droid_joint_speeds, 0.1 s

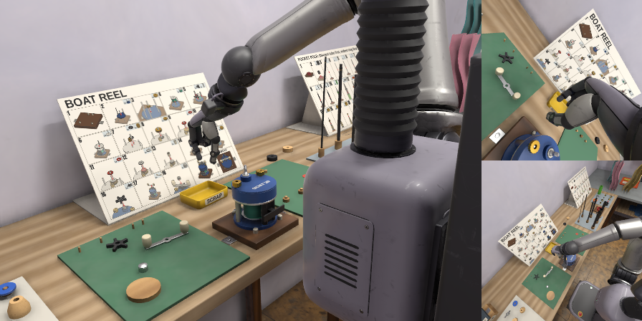R joints 170 19 27 123 -62 -33 61, 451 -63 156, -1 1 -100, 100 8 -1, 15, tips 13 20 104, 13 59 106, 5 37 62, -9 34 56. Torso joints 597. Base. Camera -158 409 429, 69 -64 -35, -69 -72 -5

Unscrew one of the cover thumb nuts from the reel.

[-0.02, 1.24, 0.26, 0.43, -1.01, -1.19, 0.74, 0.82, 0.000, 0.000, 0.000, 0.000, 0.000, 0.000, 0.000, 0.000, 0.000, 0.000, 0.000, 0.000, -0.003, 0.000, 0.000, 0.00]
